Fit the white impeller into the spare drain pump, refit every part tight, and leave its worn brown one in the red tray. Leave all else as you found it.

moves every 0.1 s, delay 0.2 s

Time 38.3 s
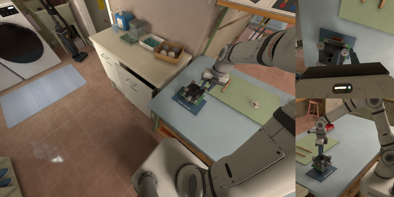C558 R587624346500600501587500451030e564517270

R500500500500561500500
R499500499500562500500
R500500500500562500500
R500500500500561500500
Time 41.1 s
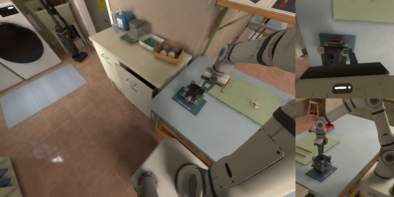C558 R587624346500600500582500443024e564517270

R500500500500439500500
R500499499500439500500
R500499500500439500500
R500499500500439500500
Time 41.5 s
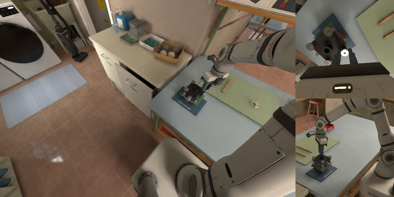C558 R587624346500600500593500538024e564517270

R500499500500439500500
R500499500500439500500
R500499499500439500500
R500499499500439500500
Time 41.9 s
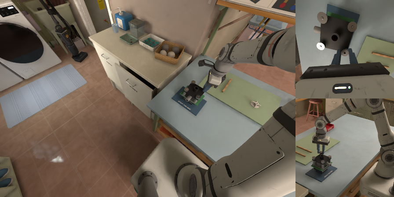C558 R587624346500600500530500596024e564517270

R500499500500439500500
R500499500500439501500
R500499500500444501500
R500500500500464500500
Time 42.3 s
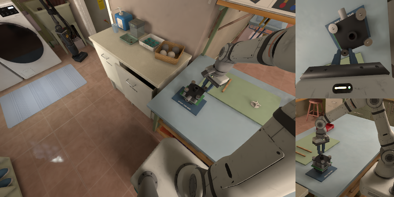C558 R587623346500600500454500589024e564517270

hold
hold
R500499500500500500500
hold
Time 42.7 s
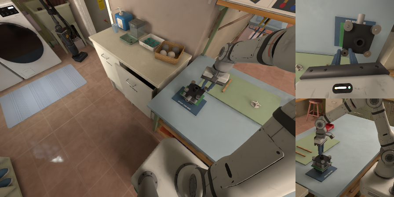C558 R587623346500600499415500553024e564517270

R500498500
R500493500
R501487500
R504485502
R508487506500502500500
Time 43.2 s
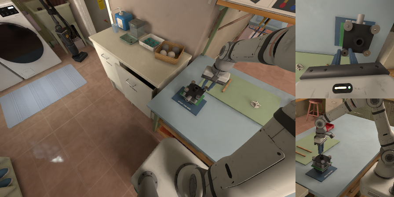C558 R587622346500600499415500553024e564517269

R513494509500511500500
R516500511500523500500
R517505512500534500500
R517507512500542500500
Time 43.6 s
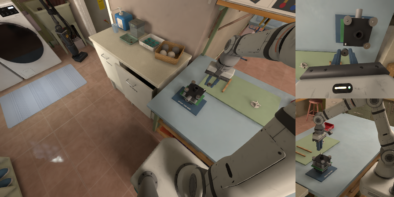C558 R591617348500600499421500562024e565517269

R516508511500546500500
R516509511500546499500
R516511510500546499500
R515512511500546499500
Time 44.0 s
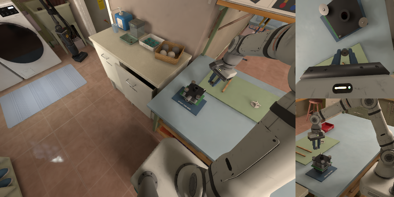C558 R598620353499600500463500593024e569520275

R515513510500547500500
R514514509500547500500
R513516508500546500500
R512516508500546499500
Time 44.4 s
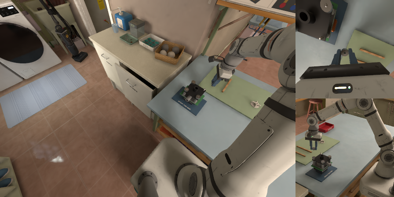C558 R605626358499600500537501593024e573524281

R511517508500546499500
R510518507501546499500
R509519506501547500500
R508519505500546500500
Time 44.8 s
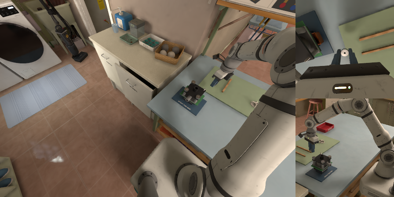C558 R610633361500600500587500549024e577529287

R506519504500539500500
R504520503500530500500
R503522502500517500500
R502525501500506500500
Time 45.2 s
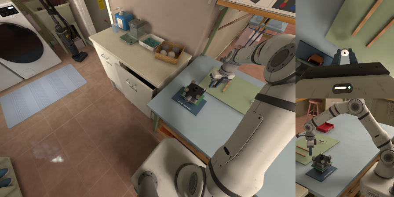C558 R613641363500600500600500491024e580533291

R501520500
R500513500
hold
hold
